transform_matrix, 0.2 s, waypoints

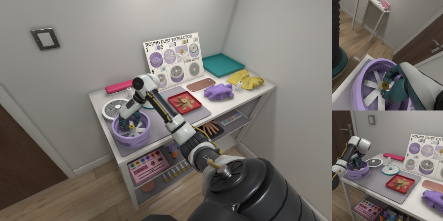R 499 -314 866, 1 0 -100, 32 95 0, 20, tips 16 27 124, 24 62 126, 7 62 126, -10 40 66, -21 39 59. Base. Head -47 42. Camera 76 -65 1425, 47 -54 -69, -73 -68 4
matrix: -0.947 0.320 0.007 0.499 0.320 0.947 -0.003 -0.314 -0.008 -0.001 -1.000 0.866; gripper: 0.020; thumb: 0.016 0.027 0.124; index: 0.024 0.062 0.126; middle: 0.007 0.062 0.126; ring: -0.010 0.040 0.066; little: -0.021 0.039 0.059
base: 0.000 0.000 0.000
head: -0.817 0.728

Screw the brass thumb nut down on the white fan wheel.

matrix: -0.519 0.855 -0.004 0.498 0.855 0.519 -0.004 -0.315 -0.001 -0.006 -1.000 0.867; gripper: 0.002; thumb: 0.017 0.047 0.118; index: 0.022 0.054 0.123; middle: 0.006 0.053 0.122; ring: -0.010 0.040 0.062; little: -0.020 0.039 0.056
head: -0.814 0.728
